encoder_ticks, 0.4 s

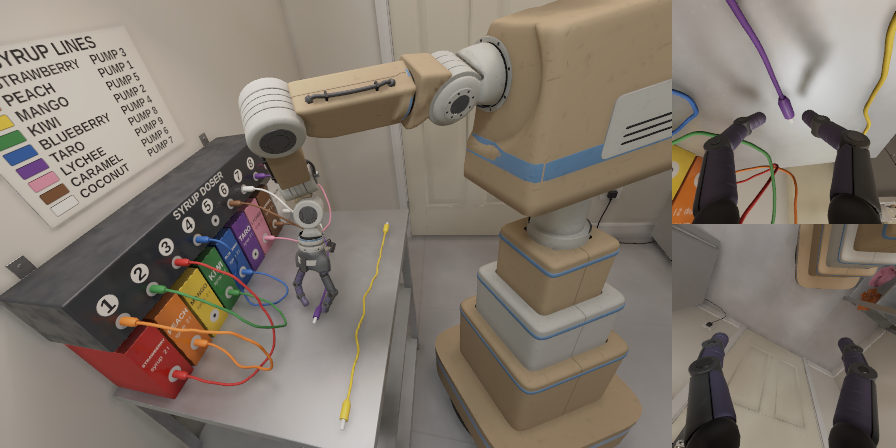R joints -14 138 25 135 -55 32 73, 272 -345 285, 0 0 -100, 0 100 0, 126, tips 0 -74 146, 0 74 147. L joints 20 102 -74 112 -53 -18 148, 52 618 34, -26 25 -93, -70 -72 0, 42, tips 0 29 146, 0 -29 147. Torso joints 538. Base. Camera -477 569 609, 82 -8 -57, -25 -94 -22
1885,3620,2332,3588,1422,2412,2881,126,0,-74,146,0,74,147,2275,3208,1206,3319,1448,1842,3733,42,0,29,146,0,-29,147,538,0,0,2048

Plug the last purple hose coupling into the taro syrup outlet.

1885,3619,2332,3589,1422,2412,2881,126,0,-74,146,0,74,147,2283,3157,1256,3313,1316,1800,3810,42,0,30,146,0,-29,147,538,0,0,2048
